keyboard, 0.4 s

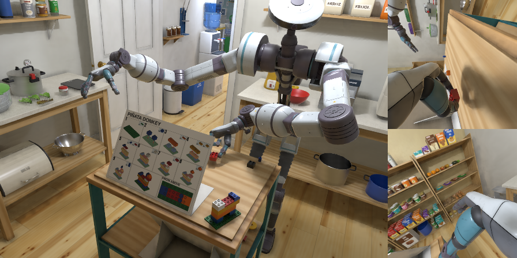R -412 482 1278, 27 59 -76, -94 0 -33, 119, tips 21 -14 152, 30 130 154, 6 130 155. L 139 704 1141, -26 59 -76, 94 0 -33, 12, tips 21 -35 153, 23 -81 154, 9 -54 82. Base. Camera 1628, 3 45 89, 100 -6 0

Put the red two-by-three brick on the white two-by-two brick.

L> a3 r35 s88 e8 x12 middle 0 -1 -3
